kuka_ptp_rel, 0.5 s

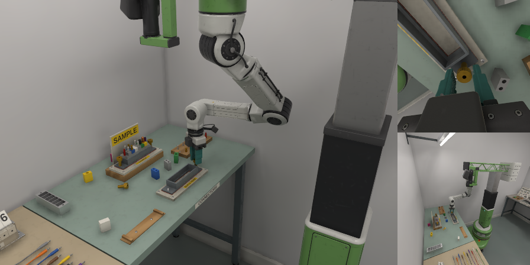R joints 124 47 -121 114 -141 86 122, 536 -169 865, 0 0 -100, 88 -47 0, 32. Torso joints 606. Base. Camera -170 939 1614, 48 -77 -43, -85 -53 -1

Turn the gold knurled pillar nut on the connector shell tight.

PTP_REL {A1 -14.47, A2 13.59, A3 -5.15, A4 -1.32, A5 8.49, A6 -12.86, A7 -42.94}
